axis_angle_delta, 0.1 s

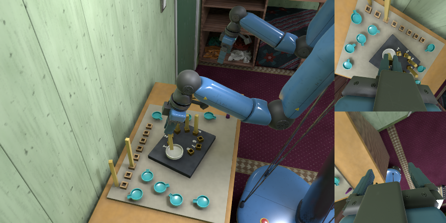R 524 -200 153, 17 0 -98, 0 -100 0, 94. L 517 402 198, 28 9 -96, 48 -88 6, 12. Camera 175 1003 935, 36 -63 -69, -88 -47 -3

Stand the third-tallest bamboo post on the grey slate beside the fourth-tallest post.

right position: 0.0 0.0 0.0
left position: -2.3 -4.7 -0.2; rotation: -0.26 0.05 0.96 7.5; gripper: 0.0
